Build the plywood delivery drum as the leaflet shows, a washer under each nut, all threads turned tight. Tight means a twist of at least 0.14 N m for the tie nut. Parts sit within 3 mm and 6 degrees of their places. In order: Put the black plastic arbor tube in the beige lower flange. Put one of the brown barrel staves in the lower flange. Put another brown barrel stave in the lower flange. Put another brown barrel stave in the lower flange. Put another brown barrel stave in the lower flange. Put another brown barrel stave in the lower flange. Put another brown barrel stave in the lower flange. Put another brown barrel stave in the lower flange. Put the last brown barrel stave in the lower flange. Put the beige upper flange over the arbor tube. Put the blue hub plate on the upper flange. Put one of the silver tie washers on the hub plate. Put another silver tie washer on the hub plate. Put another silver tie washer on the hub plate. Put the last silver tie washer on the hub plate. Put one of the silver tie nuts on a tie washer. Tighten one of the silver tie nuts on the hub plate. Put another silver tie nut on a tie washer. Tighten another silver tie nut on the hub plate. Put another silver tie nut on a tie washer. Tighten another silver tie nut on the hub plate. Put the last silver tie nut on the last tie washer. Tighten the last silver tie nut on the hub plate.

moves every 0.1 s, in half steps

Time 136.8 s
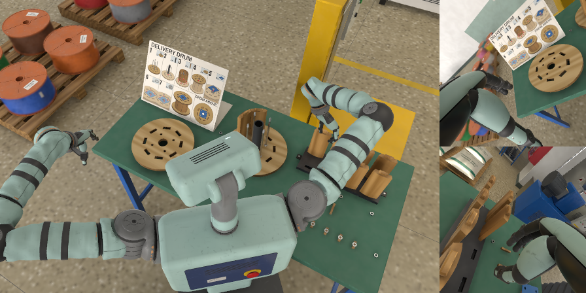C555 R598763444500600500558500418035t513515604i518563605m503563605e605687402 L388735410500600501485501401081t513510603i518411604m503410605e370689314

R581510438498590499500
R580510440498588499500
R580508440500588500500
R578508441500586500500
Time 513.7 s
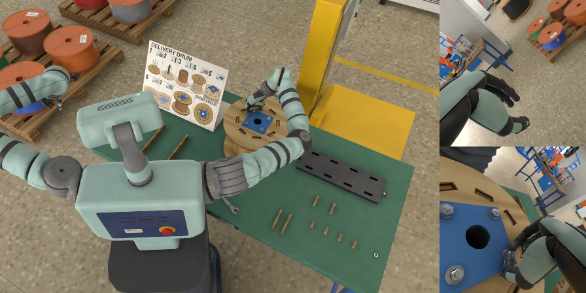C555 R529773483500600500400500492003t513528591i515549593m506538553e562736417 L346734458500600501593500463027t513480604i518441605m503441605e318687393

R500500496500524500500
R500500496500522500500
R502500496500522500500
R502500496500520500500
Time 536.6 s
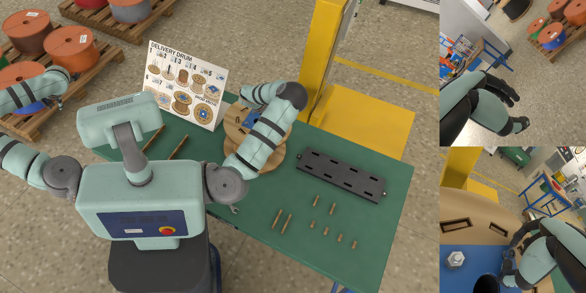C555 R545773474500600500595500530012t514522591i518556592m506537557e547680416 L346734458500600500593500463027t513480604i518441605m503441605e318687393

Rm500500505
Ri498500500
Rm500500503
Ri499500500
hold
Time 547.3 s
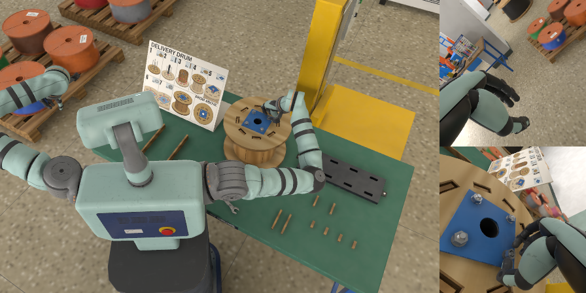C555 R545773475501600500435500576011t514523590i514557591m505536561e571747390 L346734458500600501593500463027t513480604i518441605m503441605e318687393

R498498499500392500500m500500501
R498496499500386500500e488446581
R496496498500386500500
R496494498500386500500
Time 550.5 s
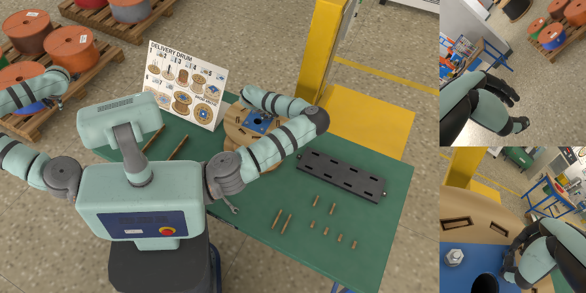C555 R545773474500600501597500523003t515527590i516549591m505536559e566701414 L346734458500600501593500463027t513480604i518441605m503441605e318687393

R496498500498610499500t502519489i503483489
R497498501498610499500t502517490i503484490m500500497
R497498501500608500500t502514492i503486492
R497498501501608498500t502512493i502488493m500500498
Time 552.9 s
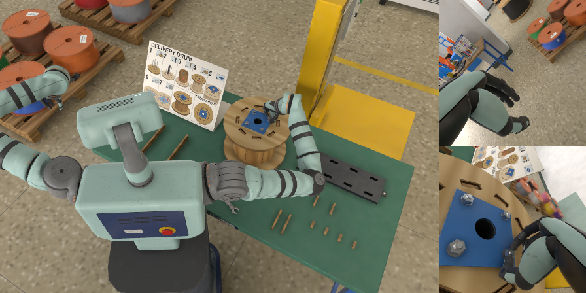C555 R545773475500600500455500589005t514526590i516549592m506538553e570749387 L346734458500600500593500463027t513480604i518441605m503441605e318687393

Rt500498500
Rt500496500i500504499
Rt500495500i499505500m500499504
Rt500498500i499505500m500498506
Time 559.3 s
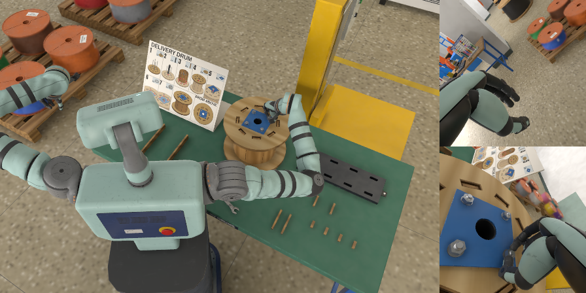C555 R545773475500600500455500589005t514526591i515549592m506538553e570751387 L346734458500600500593500463027t513480604i518441605m503441605e318687393

Rt500499500i500502500
Rt500498500i500502500
Rt500496500i500505500
Rt500495500i500506500m500499504
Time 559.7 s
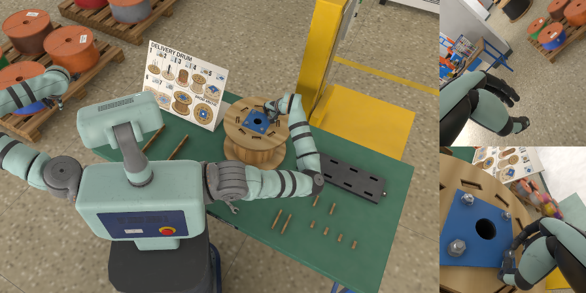C555 R545773475500600500455500589010t514523591i515553592m506538553e570750387 L346734458500600500593500463027t513480604i518441605m503441605e318687393

Rt500498500i499505500m500498506
R499496497500498500500i499502500m500499507
R499496497500486500500m500500505
R498496499500468500500m500500504
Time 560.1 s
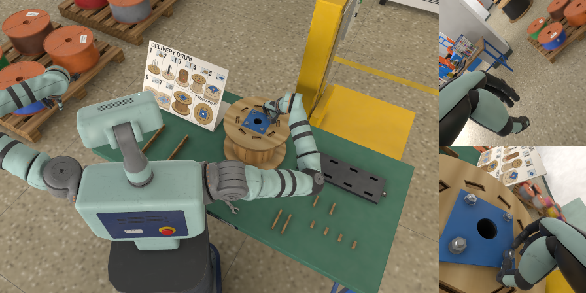C555 R545773475500600500447500585012t514522591i514556592m506536560e570750387 L346734458500600501593500463027t513480604i518441605m503441605e318687393

R498498499498436499500
R498498499498404499500
R498496499500390500500e496450570
R498496499500388500500
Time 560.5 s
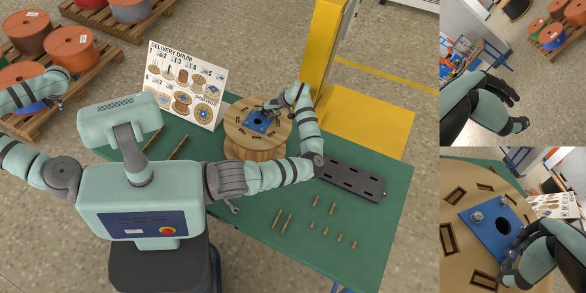C555 R544773475501600500404501528012t514522591i514556592m506536562e570741398 L346734458500600501593500463027t513480604i518441605m503441605e318687393

R496496498500388500500
R497494496500388500500
R498494495500388500500
R497494496500388500500
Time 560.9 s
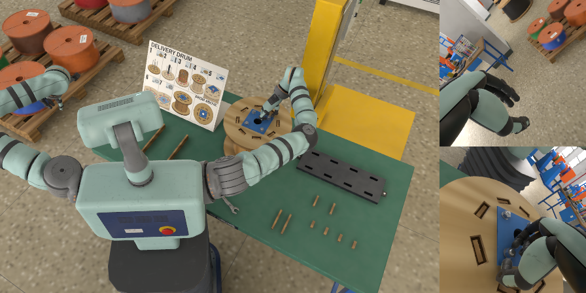C555 R544773475499600500416500446012t514522591i514556592m506536562e564728416 L346734458500600501593500463027t513480604i518441605m503441605e318687393

R497496496499386497500
R497496496500386496500
R498496495501386498500
R498498495499386497500
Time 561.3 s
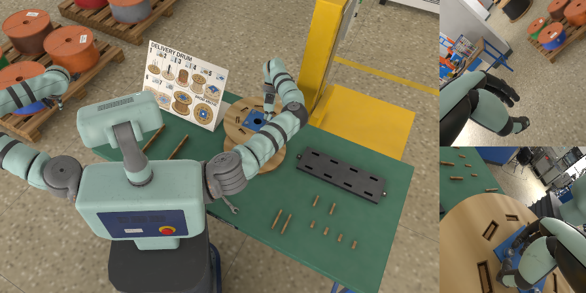C555 R544773475499600501486500401012t514522591i514556592m506536562e556715428 L346734458500600500593500463027t513480604i518441605m503441605e318687393

R500498496499386497500
R502498496501384498500e494464504
R503498495501386498500
R502498496501388498500
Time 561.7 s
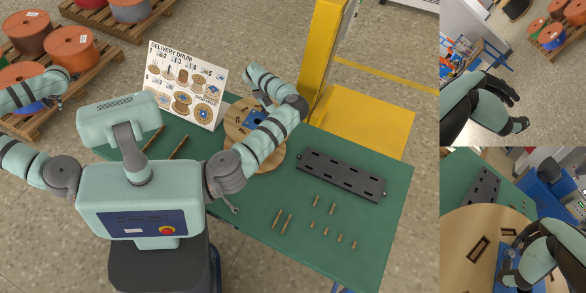C555 R545773474500600500568500426012t514522591i514556592m506536562e555706428 L346734458500600500593500463027t513480604i518441605m503441605e318686393

R502498496499388497500e523480473
R501496498498388499500
R501498498500388500500
R501498498502390501500
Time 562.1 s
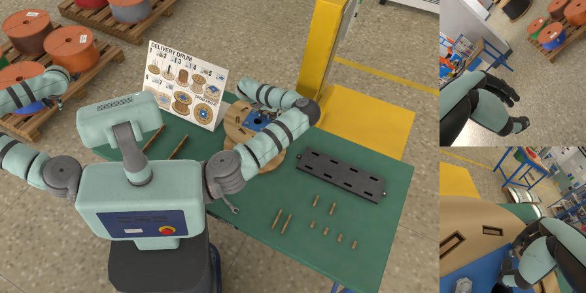C555 R545773475501600500600499494012t514522591i514556592m506536562e561701420 L346734458500600500593500463027t513480604i518441605m503441605e318687393

R501498498500390500500
R503496499500388500500t500502500i500498500
R503498499499390502500t500504499i500497499
R503498499501394503500t500502500i500498500
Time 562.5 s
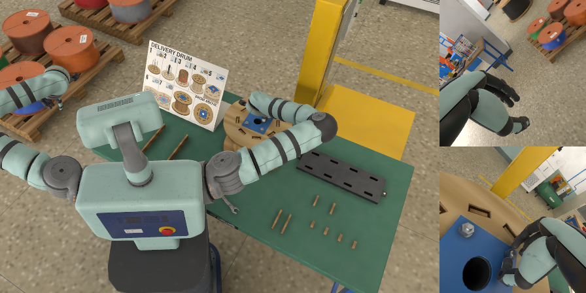C555 R545773475501600499562500579008t514524590i515554591m506536562e570699404 L346734458500600501593500463027t513480604i518441605m503441605e318687393

R503496499503432504500t500504500i500495500
hold
Ri500496500
R497498501500508500500t500502500i500498500
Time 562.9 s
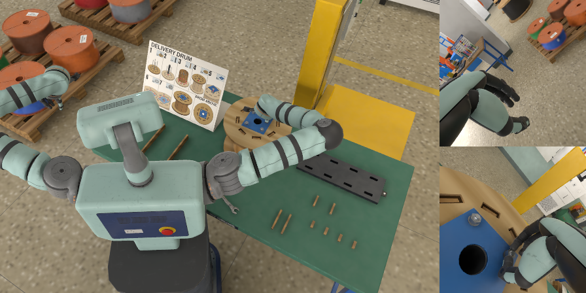C555 R545773475500600500546500589004t514527591i515550592m506536562e573698397 L346734458500600500593500463027t513480604i518441605m503441605e318687393

R498496499500542500500t501505497i501494497m500500499
R499496497500582500500t502513492i503486491m500500498
R499498497500602500500t503519488i504481486m500500497
R498498499500608500500t502517490i504483488
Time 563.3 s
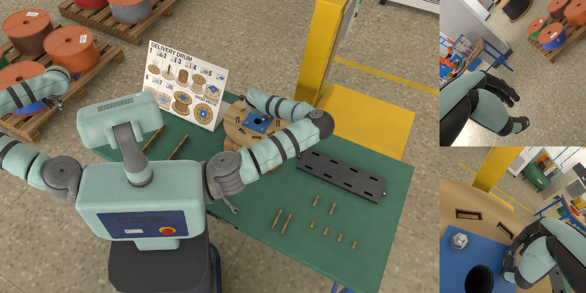C555 R545773474500600500583500555003t515528590i516549591m506536560e569700407 L346734458500600501593500463027t513480604i518441605m503441605e318687393

R496498498500608500500t502518490i503482488m500500497
R496498498501608498500t502516491i503484490
R496498498501610498500t502514492i503485491m500500497
R496498498500608500500t502512493i502487492
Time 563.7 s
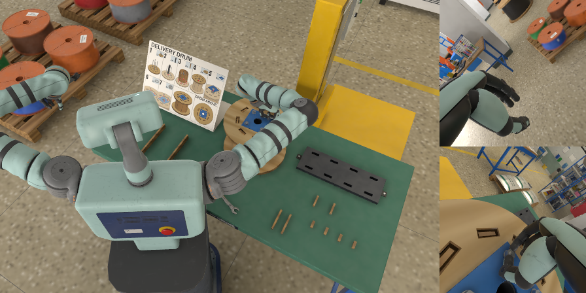C555 R545773474500600500594500466002t515528590i515549592m506536557e560703422 L346734458500600501593500463027t513480604i518441605m503441605e318687393

R496498500500608500500t501510495i502489494m500500497
R496498500500608500500t501508496i502491495
R497498501500608500500t501507497m500500498
R497498501500608500500t501506497i501492495m500501498
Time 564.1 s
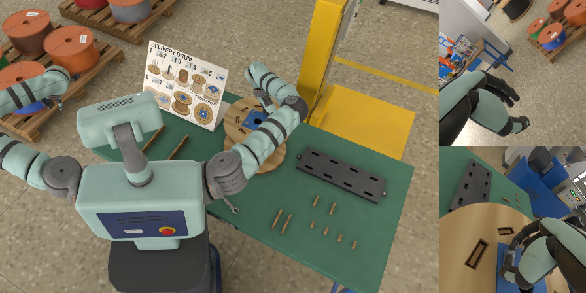C555 R544773474500600500540500408002t514528590i516549592m506536554e555708429 L346734458500600501593500463027t513480604i518441605m503441605e318687393

R497498501500608500500t501505498i500493496
R497498501500610500500
R499498502500610500500
R499498502500608500500m500501500
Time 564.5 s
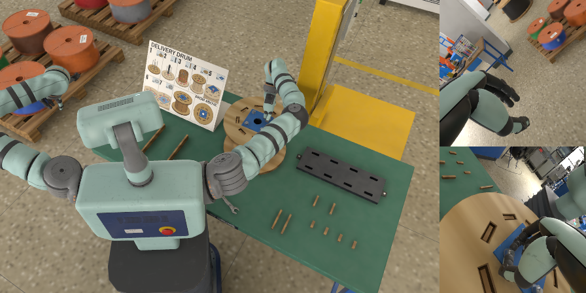C555 R544773475500600500459500409003t515528590i515550592m506537553e556716428 L346734458500600501593500463027t513480604i518441605m503441605e318687393

R500498500500608500500
R500498500500608500500i502491495e539564441
R500498500502608501500
R503498499502608501500t500506497
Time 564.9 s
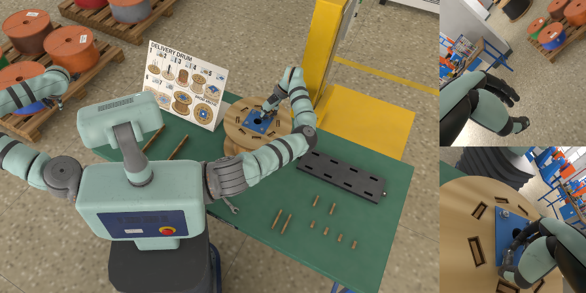C555 R544773475501600500405501468003t516528590i516549592m506538553e564729416 L346734458500600500593500463027t513480604i518441605m503441605e317687393

R503498499501608503500
R501498498501608503500t500507497e523564420
R502498496501610503500
R502498496501608503500
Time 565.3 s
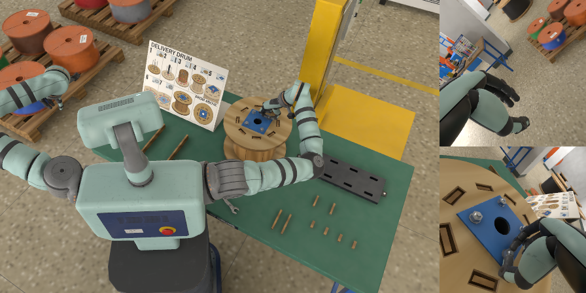C555 R544773476501600500408501539004t515527590i516548592m506538553e570742398 L346734458500600500593500463027t513480604i518441605m503441605e318687393

R502498496502608501500e499554436
R500498496502604501500t501506498i501494497
R500496496501566503500t500502499i500497499
Rt500499500i500501500
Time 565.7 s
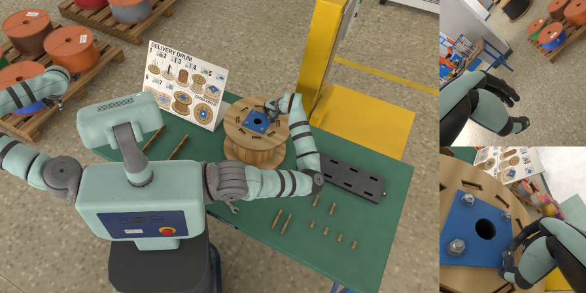C555 R545773475500600500453500588004t515527590i516549592m506538553e570750387 L346734458500600501593500463027t513480604i518441605m503441605e318687393

Rt500498500
Rt500498500i500502499
R499498497t500497500i500502499
Rt500495501i499506500m500500501
Rt500497500m500499504
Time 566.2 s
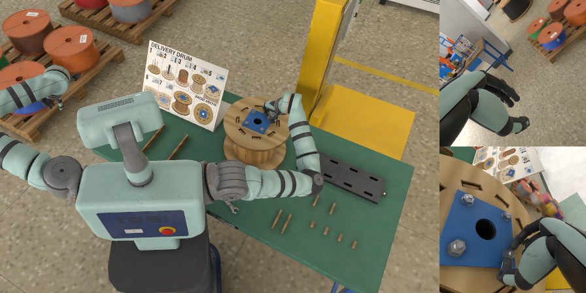C555 R545773475500600500454500589011t514522591i515553592m506538553e569751387 L346734458500600500593500463027t513480604i518441605m503441605e318687393

Rt500499500m500498506
R498498499500490500500m500499506
R498498499500474500500m500500505
R499498497500442500500
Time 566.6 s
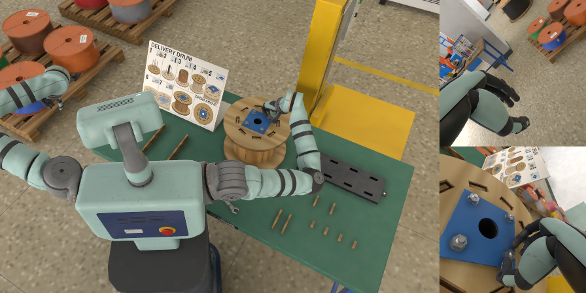C555 R545773475500600500441500581011t514522590i515556592m506537560e570750388 L346734458500600501593500463027t513480604i518441605m503441605e318687393

R498498499500408500500m500500502
R498496499500392500500e497452568
R498496499500388500500
R498496499500388500500
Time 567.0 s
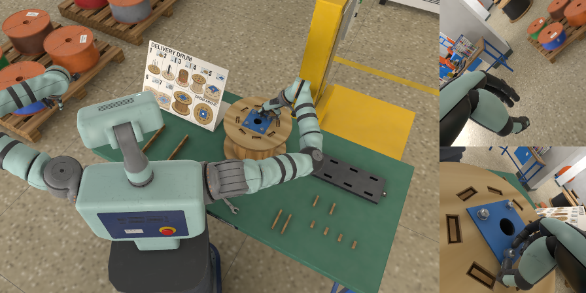C555 R544774475500600499403500522011t514522590i515556592m506537562e569739402 L346734458500600501593500463027t513480604i518441605m503441605e318687393

R497494496500388500500
R497494496501386498500
R497494496501386498500
R497496496501388498500
